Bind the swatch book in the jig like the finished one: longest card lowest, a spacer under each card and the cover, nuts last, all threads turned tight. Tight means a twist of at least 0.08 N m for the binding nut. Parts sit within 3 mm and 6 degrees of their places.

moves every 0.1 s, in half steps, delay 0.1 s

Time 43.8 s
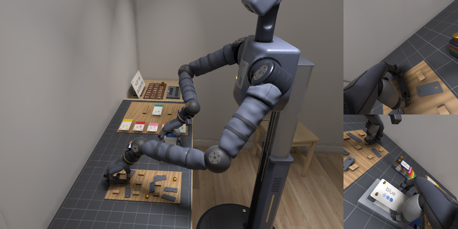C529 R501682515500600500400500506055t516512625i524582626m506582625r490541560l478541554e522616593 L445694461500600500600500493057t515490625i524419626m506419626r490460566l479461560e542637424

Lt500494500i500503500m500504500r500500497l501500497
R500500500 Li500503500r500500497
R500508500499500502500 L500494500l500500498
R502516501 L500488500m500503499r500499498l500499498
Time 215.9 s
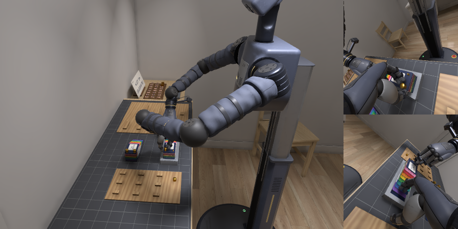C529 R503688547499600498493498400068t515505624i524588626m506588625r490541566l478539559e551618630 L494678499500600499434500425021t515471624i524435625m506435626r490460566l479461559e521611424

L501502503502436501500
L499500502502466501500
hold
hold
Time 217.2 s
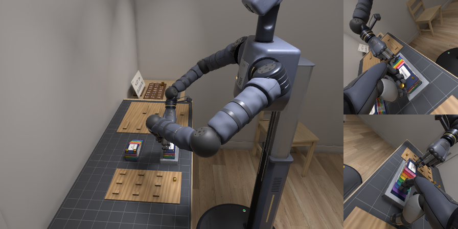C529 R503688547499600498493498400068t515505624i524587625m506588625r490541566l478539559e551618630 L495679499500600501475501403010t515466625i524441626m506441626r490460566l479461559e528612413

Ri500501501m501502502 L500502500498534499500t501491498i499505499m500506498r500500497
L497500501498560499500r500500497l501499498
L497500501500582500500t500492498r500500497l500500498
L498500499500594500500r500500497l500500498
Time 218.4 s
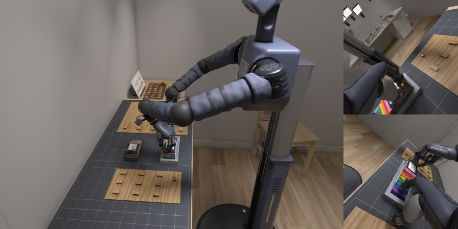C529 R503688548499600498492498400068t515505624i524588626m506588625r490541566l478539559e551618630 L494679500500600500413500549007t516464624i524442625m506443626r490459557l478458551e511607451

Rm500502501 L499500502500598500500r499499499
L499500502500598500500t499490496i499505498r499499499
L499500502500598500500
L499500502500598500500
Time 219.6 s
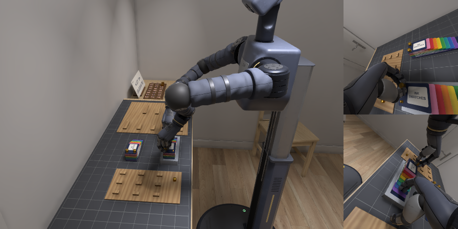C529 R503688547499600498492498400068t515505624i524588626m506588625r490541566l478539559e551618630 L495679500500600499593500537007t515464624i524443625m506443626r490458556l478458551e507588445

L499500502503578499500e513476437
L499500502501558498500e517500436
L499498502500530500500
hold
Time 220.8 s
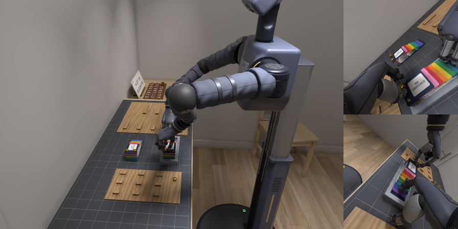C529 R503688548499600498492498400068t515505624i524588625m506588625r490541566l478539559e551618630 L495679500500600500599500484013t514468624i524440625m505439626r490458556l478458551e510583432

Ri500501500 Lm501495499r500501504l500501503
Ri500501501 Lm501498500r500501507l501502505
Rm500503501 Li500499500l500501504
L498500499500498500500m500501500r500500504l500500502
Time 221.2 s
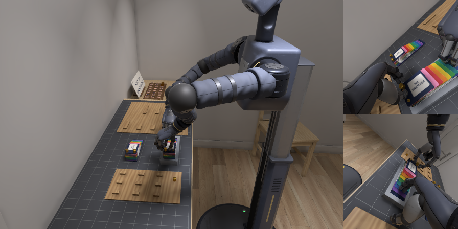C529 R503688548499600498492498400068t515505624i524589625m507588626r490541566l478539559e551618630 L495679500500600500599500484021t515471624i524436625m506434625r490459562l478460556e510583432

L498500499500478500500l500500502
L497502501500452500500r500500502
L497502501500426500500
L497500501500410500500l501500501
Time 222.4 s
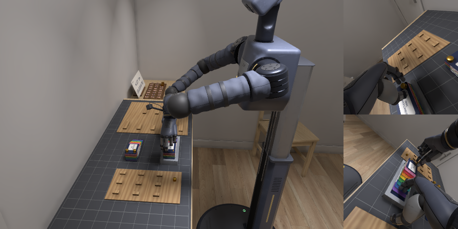C529 R503688548499600498492498400068t515505624i524589626m506589625r490541566l478539559e551618630 L495678500500600500499500600021t515471624i524436625m506435625r490459566l479461559e509600454

L497500497500402500500e500500506
L499502496500404500500
Ri500501500 L496500499502404501500
Ri500501501 L499500497500402500500
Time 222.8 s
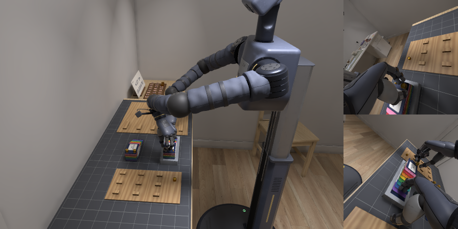C529 R503688548499600498492498400068t515505624i524587625m506589625r490541566l478539559e551618630 L494678500500600500431500572021t515471624i524436625m506435625r490459566l479461559e509601456

Rm499502502 L499500497500402500500
L499502496502402501500
L499502496502402501500
L499500497500402500500
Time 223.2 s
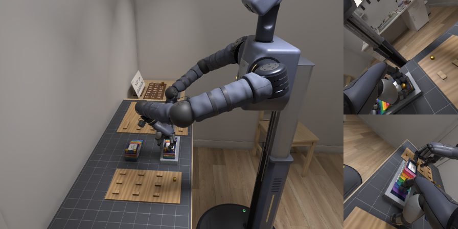C529 R503688548499600498493498400068t515505624i524588626m506588626r490541566l478539559e551618630 L494678500500600500400500505021t515471624i524436625m506435625r490459566l479461559e511605447

Rm500502501 L501504498500402500500
L501508498502402501500
L500508500502402501500
L500508500500404500500
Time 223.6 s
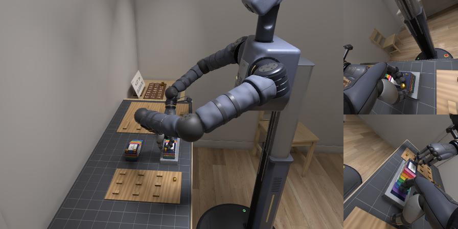C529 R503688547499600498493498400068t515505624i524588626m506588625r490541566l478539559e551618630 L494678499500600500424500435021t515471624i524436625m506435625r490459566l479461559e517608429

L502506501502414501500
Rm500503501 L502502501502430501500
L502500501502458501500
hold
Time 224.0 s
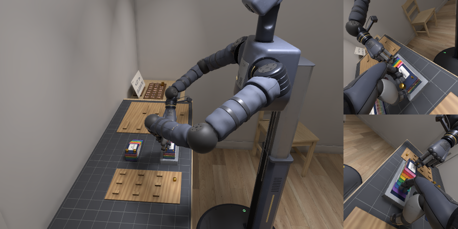C529 R503688547499600498493498400068t515505624i524588626m506588625r490541566l478539559e551618630 L495679499500600500473500404021t515471624i524436625m506435625r490459566l479461559e525609415

L497502501500498500500
L497502501
Lt500498500i500502500m500502500
Lt500495500i500504500m500505500
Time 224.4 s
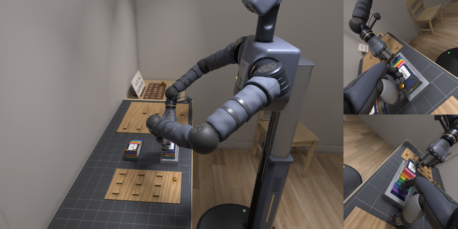C529 R503688548499600498492498400068t515505624i524588626m506588625r490541566l478539559e551618630 L495679500500600500476500403021t515471624i524436625m506435625r490459566l479461559e526609413

Li500504500m500505500
Lt500495500i500504500m500505500
Rm501502501 Lt500501500i500504500m500504500
Lt500497499i499500500m500501499
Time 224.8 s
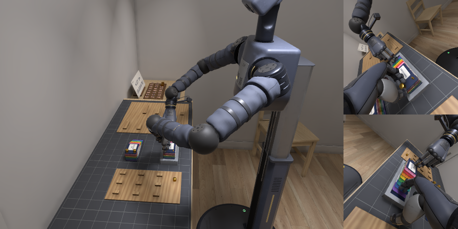C529 R503688548499600498492498400068t515505624i524588626m506588625r490541566l478539559e551618630 L495679499500600500476500403011t515467625i524441625m506441626r490459566l479461559e526609413

Lt501492497i499501499m500502498r500500498l500500499
Lt500494498i500500499m500500499r500500497l500500497
Ri500499499 L500500500500502500500t500495499m500502500
L500500500500522500500t500495499i500502500r500500497l501500498
Rm500503501 L497500501500550500500t500494499m500503499r500500497l501499498
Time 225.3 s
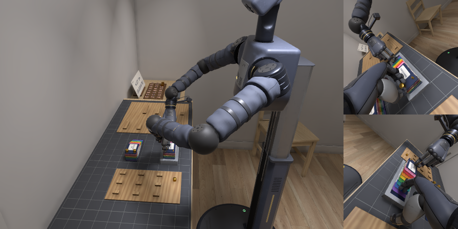C529 R503688547499600498492498400068t515505624i524588625m507588625r490541566l478539559e551618630 L495679499500600500475500403010t515466624i524441624m506441625r490459563l478460557e526609413

Ri500501500 L497500501498574499500t500493498m500504498l501499498
L497502501498592499500t500493498i499503499r500500497l500500498
L497502501500600500500t500492497l500500498
L497500501500602500500t500491497i499504498m500504498r500499497l500500498
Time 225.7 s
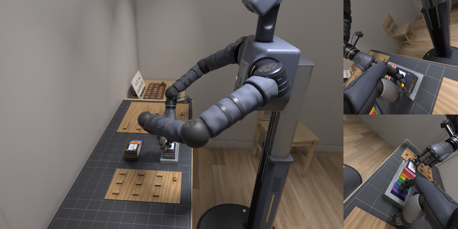C529 R503688547499600498492498400068t515505624i524588625m507588625r490541566l478539559e551618630 L495679499500600500430500429008t516465624i524442625m506442625r490460560l479460554e520609425

L497500501498602499500l500499498
Rm499502501 L497500501498602499500r500499498
Rm499502502 L497500501497604501500r500499499l500499499
L497500501497604501500
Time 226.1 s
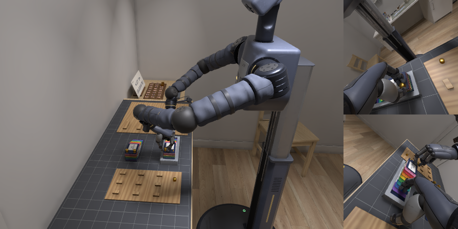C529 R503688548499600498492498400068t515505624i524588625m507588625r490541566l478539559e551618630 L494679500500600501400500498008t516465624i523442624m506442625r490459557l478459552e513607443

L497500501498602499500
L497500501500602500500t499491497r499499499
L497500501499602502500
L497500501499602502500
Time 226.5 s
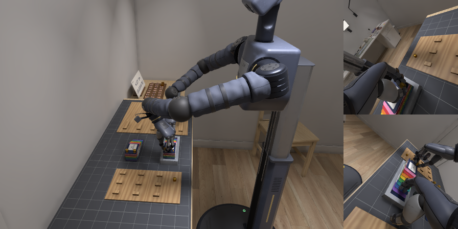C529 R503688547499600498493498400068t515505624i524588625m506588625r490541566l478539559e551618630 L494679500501600501427500569008t516464624i523441624m506442625r490458556l478458551e510603455

Rm500503501 L497500501499590502500
L497500501499574502500t497494498m500504499
L497500501498544499500t496496499i500503499m500503499
L496500501498516499500t497495499i499505499m500503499
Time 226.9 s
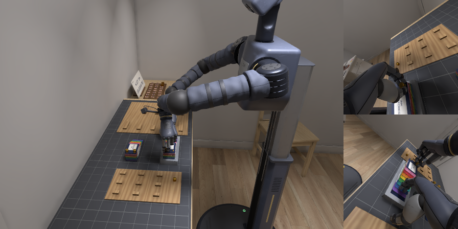C529 R503688548499600498493498400068t515505624i524588625m506588625r490541566l478539559e551618630 L495679500500600500487500599008t517464623i523441625m506442625r489457556l478458551e508598457

Lt497493498
Rm501502501 Lt498492497m500504498
Lt498493498m500503499
Lt499497499i500502499m500501499
Lt500501500i500499500m500499500
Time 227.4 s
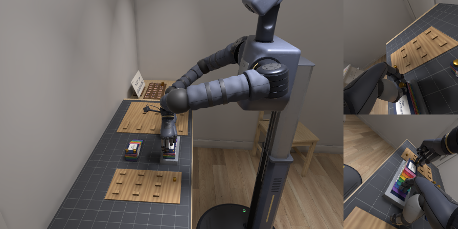C529 R503688548499600498492498400068t515505624i524588625m506588625r490541566l478539559e551618630 L495679500500600499494501600007t516464624i523441625m506442625r489457556l478458551e508597458

Lt500502500i500498500m500498500
Lt500503500i500497500m500497500
Lt500504500i500496500m500496500
Rm500502501 Lt500505500i500496500m500495500r500500503l501502502
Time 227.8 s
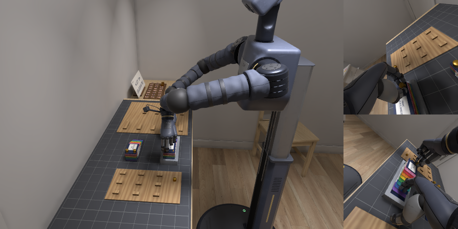C529 R503688548499600498492498400068t515505624i524588625m507588625r490541566l478539559e551618630 L494679500500600500494501600013t516466624i524438625m506439625r489457556l478458551e508597458

Lt499504500m500495500r500501504l501503503
Lt499503500m500497500r500502507l500502505
Lm500499500
Lr500499503l500500502
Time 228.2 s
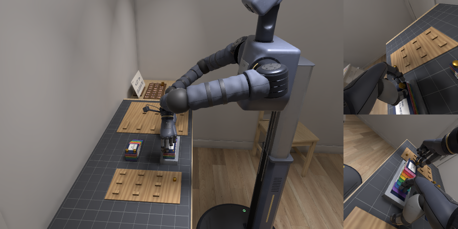C529 R503688548499600498492498400068t515505624i524588625m506588625r490541566l478539559e551618630 L494679500500600500494500600022t515471624i524435625m506434625r490459562l478461555e508597458

Lm500501500r500500502l501500502
Lr500500502
Lr500501502l501500502
L501498498
L501496496l500500501
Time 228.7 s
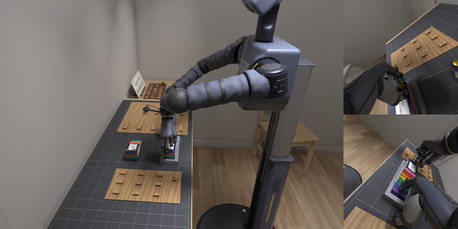C529 R503688548499600498492498400068t515505624i524588625m506588625r490541566l478539559e551618630 L494679500500600500494500600022t515472624i524435625m506434625r490459565l479461558e508597458

L499496497l500500501
hold
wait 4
L499500502
hold
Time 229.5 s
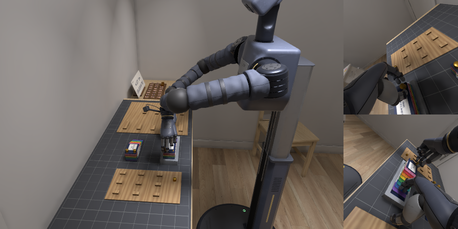C529 R503688548499600498492498400068t515505624i524588625m506588625r490541566l478539559e551618630 L494679500500600500494500600022t515472624i524435625m506434625r490460566l478461559e508597457

hold
Rm499502501
hold
Lt500497500i500504500m500504500
Rm500501502 L498500499
Lt500497500i500504500m500505500
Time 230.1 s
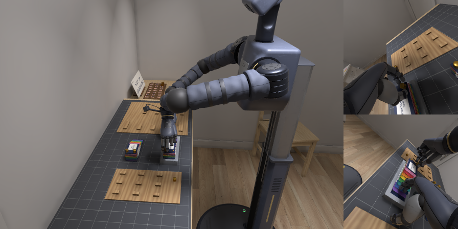C529 R503688548499600498493498400068t515505624i524588625m506588625r490541566l478539559e551618630 L494679500500600500494500600019t515470624i524437625m506436625r490460566l478461559e508597457

Lt500497500i500504500m500505500
Li500504500m500505500
Lt500497501i500504500m501500500
Rm500502501 Lt500497501i500503500m500499500
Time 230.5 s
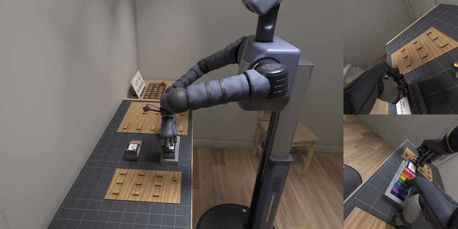C529 R503688547499600498493498400068t515505624i524588625m506588626r490541566l478539559e551618630 L494678500500600500494500600011t515467624i524441625m506441626r490460566l478461559e508597457

Lt500498500i500501500m500503499
Lt501487495i499506497m499510496r500500498l501499499
Rm500502501 Lt502481492i498510496m499512495r500500497l501500497
L500500500502510501500t501484494i498509497l501500497
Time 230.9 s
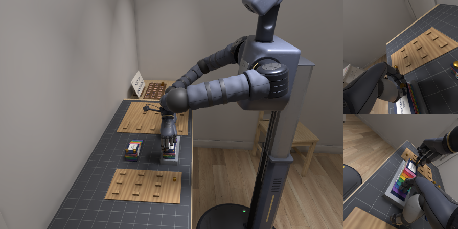C529 R503688547499600498493498400068t515505624i524588625m506588625r490541566l478539559e551618630 L494679500500600500494500600007t515465624i524443625m506442625r490460565l479461559e508597457

L499500502500532500500t501482493i498509497m500511495r500500497l501500497
L497500501500554500500t501482493i498510496r500500497
L497500501500572500500l500500498
L497500501500582500500t499480492i497511496m500512495r500499497l500500498
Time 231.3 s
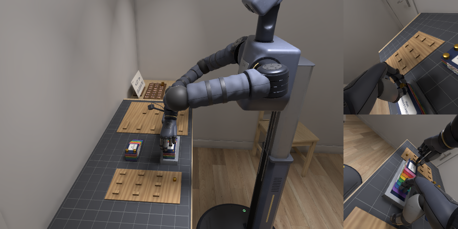C529 R503688547499600498493498400068t515505624i524588625m506588625r490541566l478539559e551618630 L495679500500600500523500597006t518464624i524443625m506443625r490460561l479461555e508594456

L497500503500586500500t498478491i497513495l500500498e498480468
Rm501503501 L495500503502586501500t497476489i497515494m500511494r500499497l500499498e505504447
L494500504502588501500t495478491m500509495e506496445
L494498506502588501500t492480492i497515494r500499498l500499499
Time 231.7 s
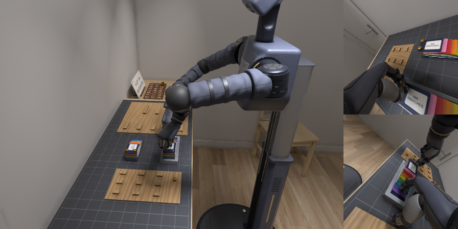C529 R503688547499600498492498400068t515505624i524588625m506588625r490541566l478539559e551618630 L495679499501600500577500564003t523462623i525442626m506446624r490459558l479460553e507591449

L493498508502588501500t490482493m500506497l500499499
L495498509501582503500t488484493m500504498r500499499
L497496509501572503500t486486494i496512496m500501499r500499499l500499499
Rm500505501 L497496509502554501500t484489495i496510496m501499500e510484459
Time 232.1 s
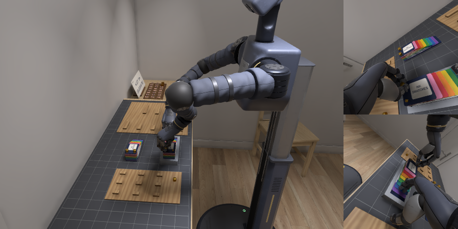C529 R503688547499600499492499400067t515505624i524588625m507587625r490541566l478539559e551618630 L495679499500600499600500507000t525460622i526442626m505450623r490458556l478459551e508584439

L495498509503528499500t485491496i497511496
L495496509i498511496m501498501
Lt492488495i497514495m501497501
Lt499488496i496515495m501498501
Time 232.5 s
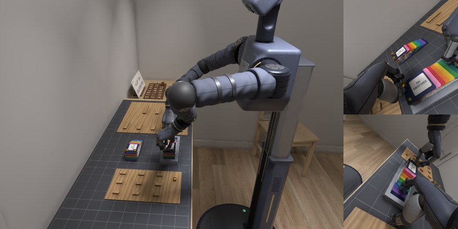C529 R503688547499600499492499400067t515505624i524588625m506587625r490541566l478539559e551618630 L495679499500600499599500489001t510461622i525441626m505449623r490457556l478458551e510582433

Rm500506501 L497498509t502492498i497511496m501499501
Rm500506502 Lt503499500i499503499m500499501
Lt503503501i500498500m500498501
Lt503504501i500497500m500496501
Lt503505501i500496500m500494501
